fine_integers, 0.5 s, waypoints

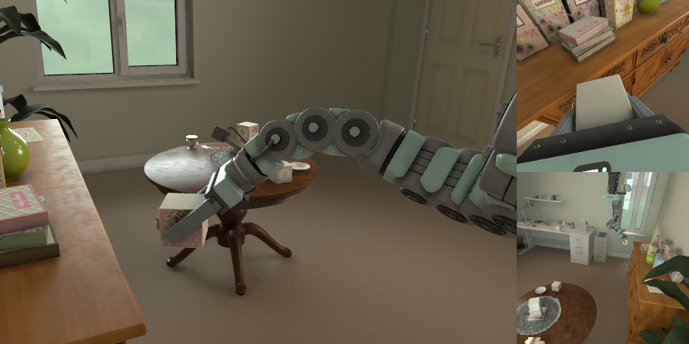R 553 -392 850, 74 -9 -66, -11 -99 0, 81. Base. Camera 479 419 1233, -8 -94 -33, -100 8 3
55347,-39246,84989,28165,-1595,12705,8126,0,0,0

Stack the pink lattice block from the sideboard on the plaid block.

55390,-39238,85036,28164,-1592,12711,7534,509,-2543,-86
